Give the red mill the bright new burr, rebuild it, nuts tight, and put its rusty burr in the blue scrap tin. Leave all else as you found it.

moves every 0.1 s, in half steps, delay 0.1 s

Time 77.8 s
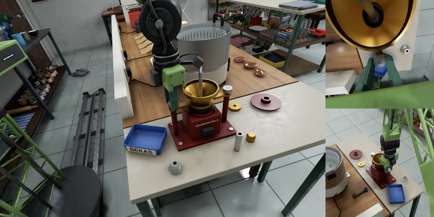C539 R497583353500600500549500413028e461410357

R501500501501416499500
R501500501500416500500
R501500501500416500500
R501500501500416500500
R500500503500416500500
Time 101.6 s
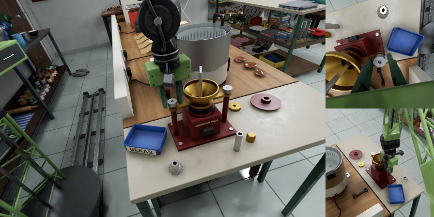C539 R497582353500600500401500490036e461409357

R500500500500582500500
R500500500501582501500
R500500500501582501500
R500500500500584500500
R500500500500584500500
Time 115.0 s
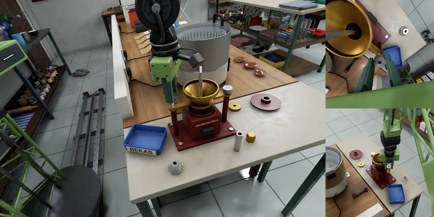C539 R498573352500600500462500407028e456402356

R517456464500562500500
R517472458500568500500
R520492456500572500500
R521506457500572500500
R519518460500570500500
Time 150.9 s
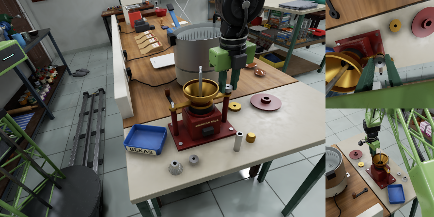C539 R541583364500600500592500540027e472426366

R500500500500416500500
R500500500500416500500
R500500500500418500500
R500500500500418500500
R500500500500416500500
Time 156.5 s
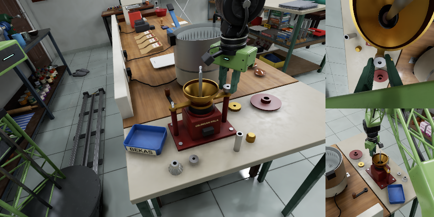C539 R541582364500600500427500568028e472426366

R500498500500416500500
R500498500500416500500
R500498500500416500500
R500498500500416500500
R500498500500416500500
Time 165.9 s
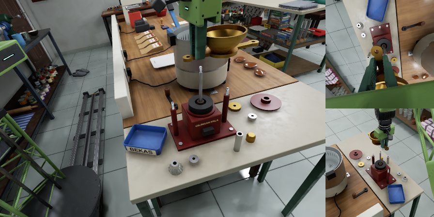C539 R522550352499600500473499596017e452398358

R603552490500494497500
R597560490500494497500
R594566490500494497500
R590572492500492497500
R587576492500492497500
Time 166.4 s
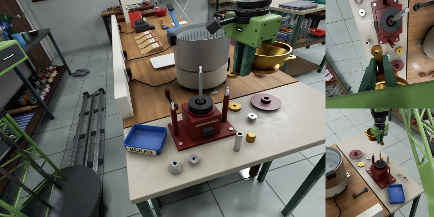C539 R548565349498600500468499595017e469423357

R582580492500494497500
R576586492500494497500
R569592494500494497500
R563596494501492496500
R554602496501492496500
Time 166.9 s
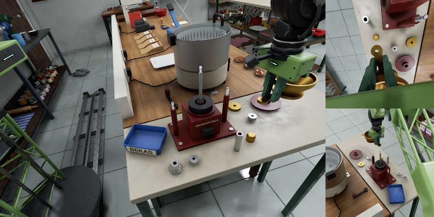C539 R568587347498600500462500592017e482453355

R544606494500494497500
R532606498500496497500
R520598499
R508574500
R503548500
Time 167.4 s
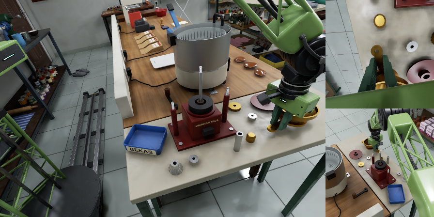C539 R577614346499600500458500591017e489479354

R501522501
hold
hold
hold
R500498500500498500510
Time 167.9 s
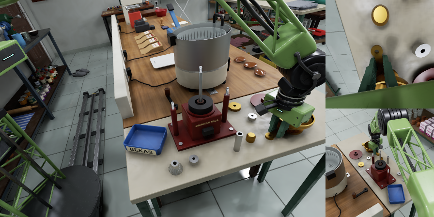C539 R577619346500600500458500591017e489482354

R500498500500498500509
hold
hold
hold
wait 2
R499470501
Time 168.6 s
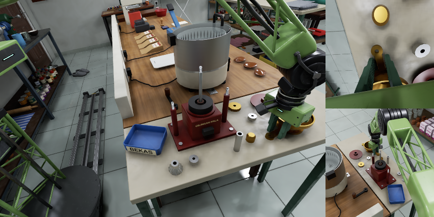C539 R577618346500600500457500590027e489481354

R499436501
R496404502500502500500
R489396500499504504500
R470394502495510511500
R451396506492518520540
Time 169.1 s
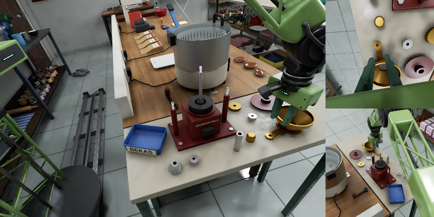C539 R576598346498600499459500591027e485462356

R435404510491522524540
R424412511491522527540
R413416514491522530540
R410420517492524531533
R407422520494524530500
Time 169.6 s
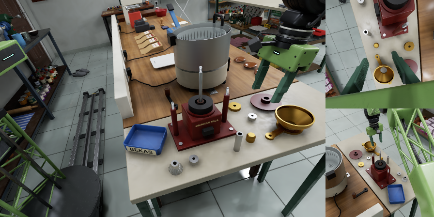C539 R556574349475597494478500598067e479442360

R403424521497524530500
R400428521498524531500
R400434521498524531500
R402438523498520528500
R404444523501516523500
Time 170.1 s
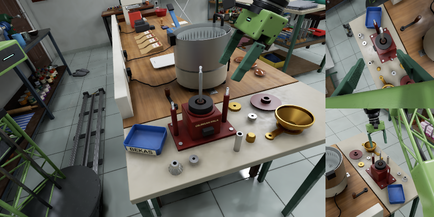C539 R531555355450587500500500600088e471426361

R428466518502512516500
R456488508
R480502503
hold
hold
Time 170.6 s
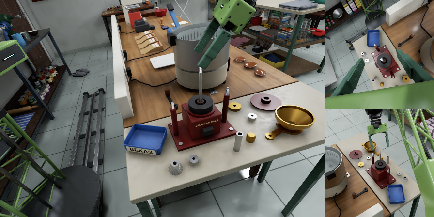C539 R517548358443582504506500600088e467419361

hold
hold
hold
R499526501
R499554501
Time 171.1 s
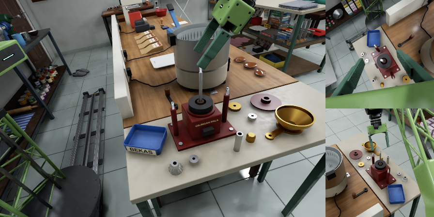C539 R517550358443582504506500600088e468420361

R500576500499500501500
R500584500
R500586500
R500586500
R500584500
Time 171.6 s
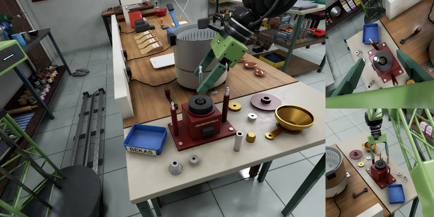C539 R517572358442582503506500600088e476435361

R500578500
R500562500
R500544500
R500522500
R500508500
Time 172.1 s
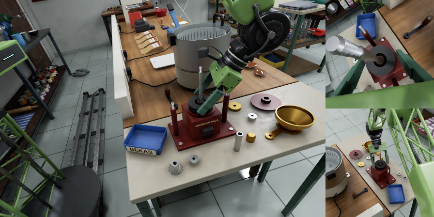C539 R517586358442582503506500600088e480445361

hold
R500500500500500500476
hold
hold
hold
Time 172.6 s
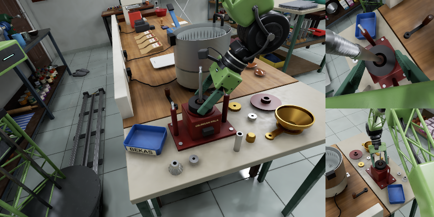C539 R517587358443582504506500600075e480446361

hold
hold
hold
hold
R500476500
R500450500
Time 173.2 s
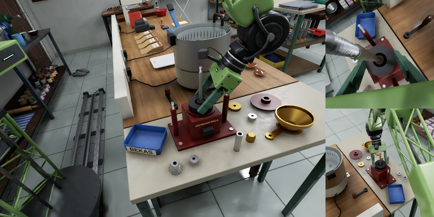C539 R517585358442582504506500600075e480444361

R500416500
R500396500
R501388499
R500388500
R500392500
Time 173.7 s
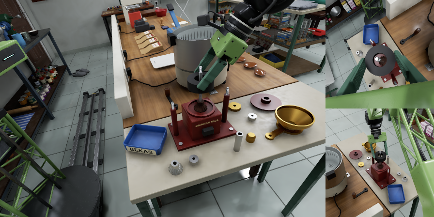C539 R517560358443582503506500600075e471426361

R499398501
R490420507
R479450516500502500500
R463484531
R446510543501504501500
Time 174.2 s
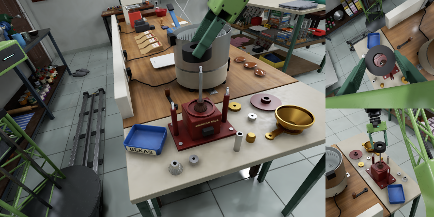C539 R513543362443582504507500600075e464413364

R438538551501506501500
R436556553500508500500
R438566551499508501500
R439568550499508501500
R442574547501508501500
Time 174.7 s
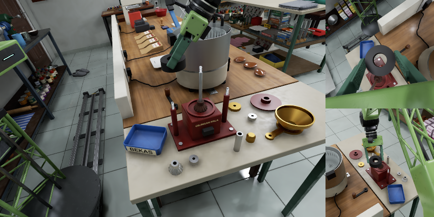C539 R496558376443582508514500599074e464413371

R443578546500508500500
R446578543500508500500
R450580544500508500500
R454584540501508501500
R456586535501508501500
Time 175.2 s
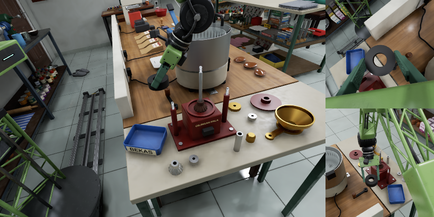C539 R482581388444582512521500598074e470424378

R459588532500508500500
R463590531500508500500
R472590523500506500500
R481586515500504500500
R490564507
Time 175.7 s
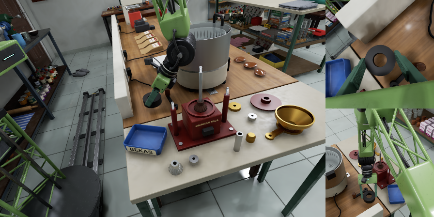C539 R473606395445582515527500596075e479442383

R497540503
R500516500
R500504500
hold
hold
R500500500500500500513
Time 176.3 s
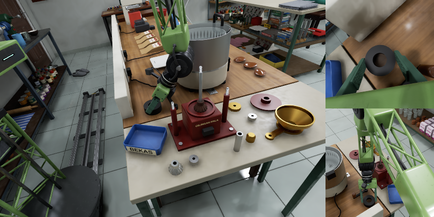C539 R473612395445582515527500596074e481447383

hold
hold
hold
hold
hold
R500474500
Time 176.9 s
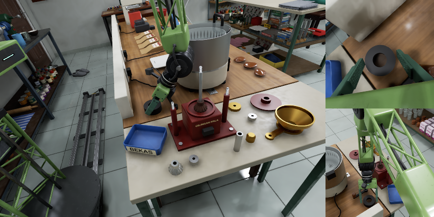C539 R473612395445582515527500596088e481447383

R501444499
R511420488500498500500
R525412479501496501460
R537408469501494501460
R544410462500492500460
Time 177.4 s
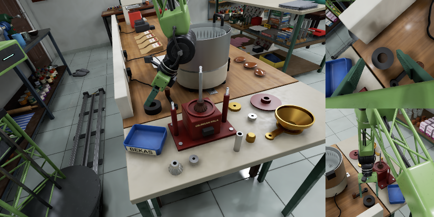C539 R476594392445582515525500597078e474431380

R548414458499492501464
R552418456499492501500
R555420453500490500500
R557422452500490500500
R557426452500490500500
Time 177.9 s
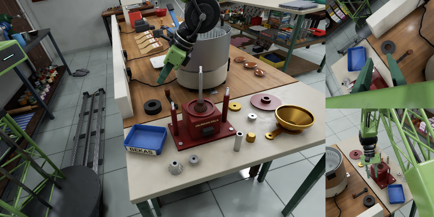C539 R490571380444582510517500598036e467418372

R561430450500492500500
R562432446499492501500
R565438446499490501500
R565448446500492500500
R561462447500494500500
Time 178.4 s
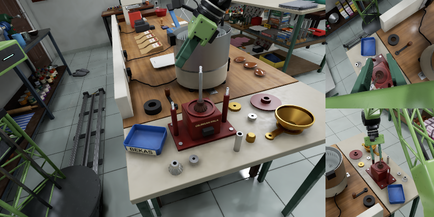C539 R507553366443582505509500600036e465415365

R548490460500496500500
R530518476
R514552488500498500500
R504578496
R500600500
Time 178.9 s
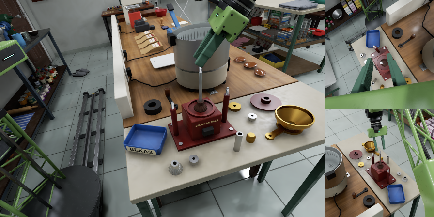C539 R516557358443582504507500600036e471425361

R501604501
R500600500
R500592500
R500570500
R500548500
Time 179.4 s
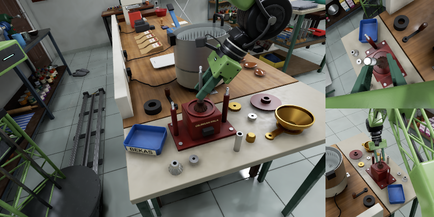C539 R516583358442582504507500600036e479443361

R500524500
hold
hold
R500500500500500500478
hold
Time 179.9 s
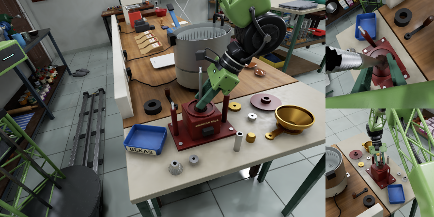C539 R516587358443582504507500600036e480445361

hold
hold
hold
hold
R500498500500500500493
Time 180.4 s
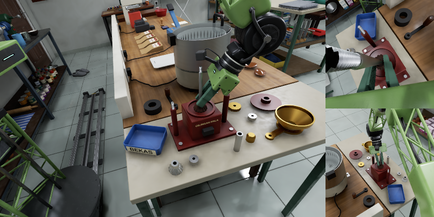C539 R516587358443582504507500600020e480445361

R500498500500500500504
hold
hold
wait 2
R500474500
R500446500
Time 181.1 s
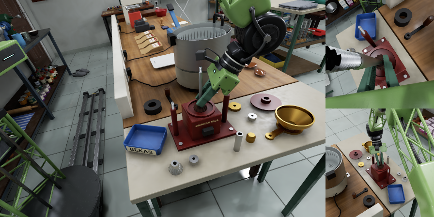C539 R516586358443582504507500600020e479444361

R499414501
R500396500
R500386500
R499388499
R500398500
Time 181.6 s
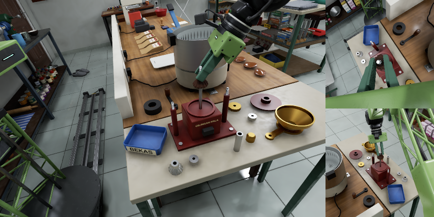C539 R516559358443582504507500600020e471424361

R497412497
R484442488
R471476475499502501500
R452514460499506501500
R438540450500508500500
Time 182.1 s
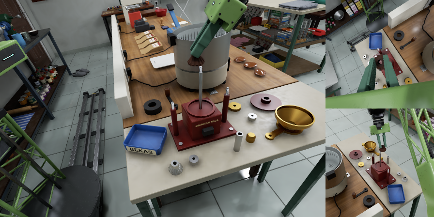C539 R509547354443582504508501600020e464414358

R433558443500510500500
R436568445500510500500
R438576450500510500500
R439578451500512500500
R443582452500512500500
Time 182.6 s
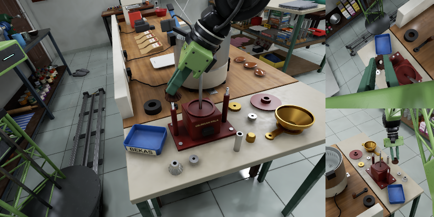C539 R492566340444582510518500598020e465418344

R446586455500510500500
R448586456500510500500
R448588459500512500500
R455594463500512500500
R459598467500510500500
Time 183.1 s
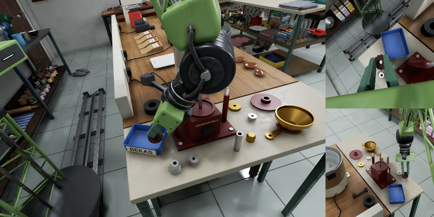C539 R478590329445582517529500596020e469432330

R470598474500508500500
R478594479499506499500
R490572490
R497546497
R500522500500500500500
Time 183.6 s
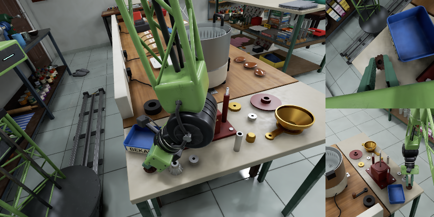C539 R473611324446582519533500594020e474449323

hold
hold
hold
R500500500500500500515
hold
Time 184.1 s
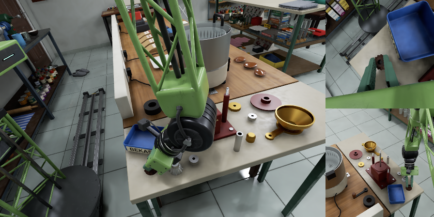C539 R473612324446582519533500594023e475450322

hold
hold
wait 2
R500478500
R503456500
R523450499
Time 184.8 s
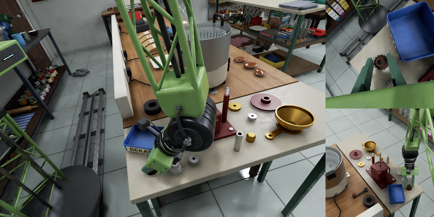C539 R473609324445582519533500594035e473446323

R545462496500498500500
R572480494
R582492492500498500500
R565508495500498500500
R535518498
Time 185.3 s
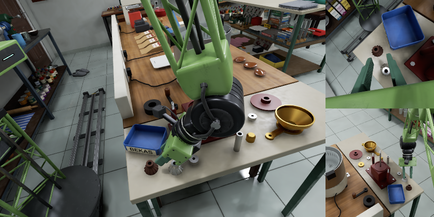C539 R488602323445582518532500595035e475447326

R513514498
hold
hold
hold
R499516501
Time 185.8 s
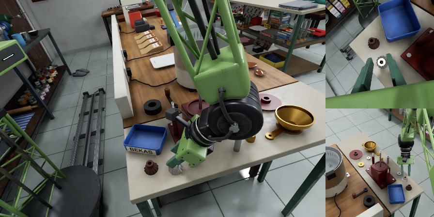C539 R491605322445582518531500595035e476450326

R499530501
R500536500
R500530500
R500518500
hold
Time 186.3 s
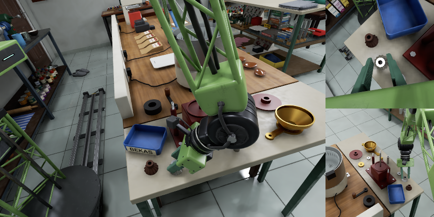C539 R491612323445582518531500595035e478456325

hold
R500500500500500500478
hold
hold
hold
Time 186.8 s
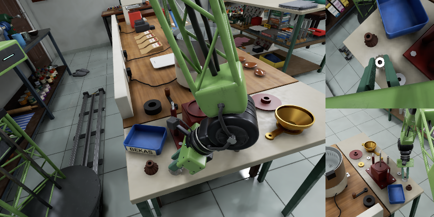C539 R491612323445582518531500595021e478456325

hold
hold
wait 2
R500472500
R500442500500498500500
R501412501500496500500
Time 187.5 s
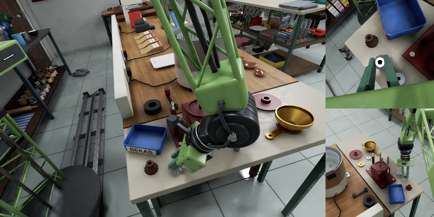C539 R491606323445582518531500595021e476451326

R503396506500492500500
R507388510500490500500
R510386515500490500500
R513390521501490501500
R518394528501490501500
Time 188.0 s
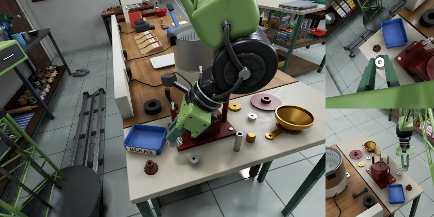C539 R493578326445582513523500597021e468428333

R522396535499490501500
R530402542499490501500
R536410553500490500500
R541418561500490500500
R547432572501490501500
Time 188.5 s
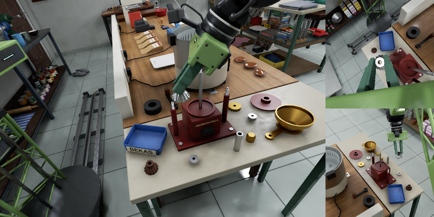C539 R502552338444582507514500599021e462413346

R553448580501490501500
R553472580500492500500
R549492576500494500500
R534512554500496500500
R519524529
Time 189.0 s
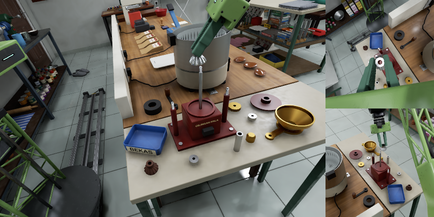C539 R515546357443582503507500600021e466416361

R507516510
R501506501
hold
hold
R500500500
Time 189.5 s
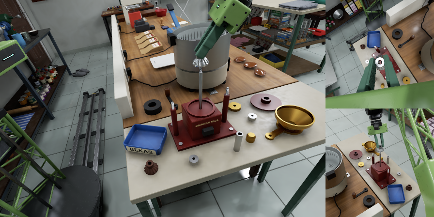C539 R516548358443582504507500600021e467418362

R500504500
R500508500
R500512500
R500512500
R500510500
R500510500
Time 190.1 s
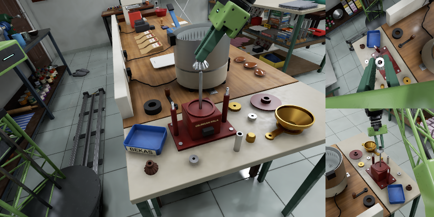C539 R516551358443582504507500600021e468420361

R500510500
R500510500
R500510500
R499510499
R500510500
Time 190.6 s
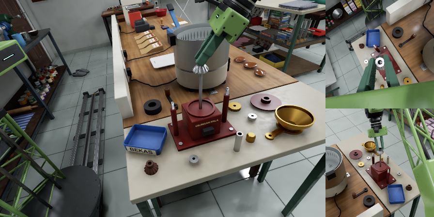C539 R516554358443582504507500600021e469421361

R500510500
hold
R500502500
hold
hold
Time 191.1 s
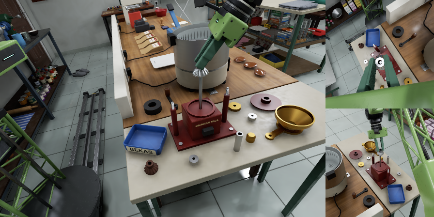C539 R516555358443582504507500600021e469422361

R500522500
R500546500
R500564500
R500570500
R500574500
